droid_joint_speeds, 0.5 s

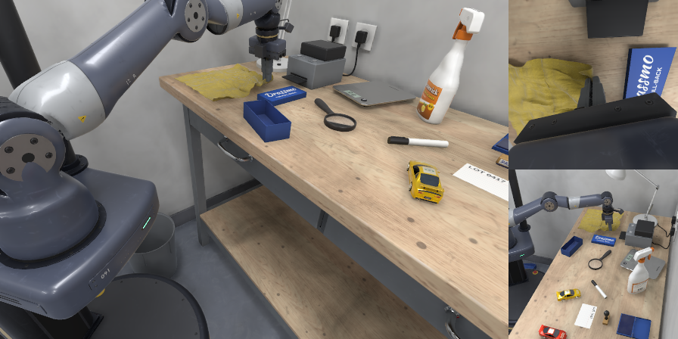R joints -71 73 10 0 89 4, 287 671 937, 4 13 -99, 92 -39 -1, 2. Torso joints 460. Camera 466 -232 1224, -18 79 -59, 97 25 4

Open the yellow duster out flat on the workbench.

[0.06, 0.05, -0.01, 0.01, -0.08, 0.15, 0.96, 0.000]
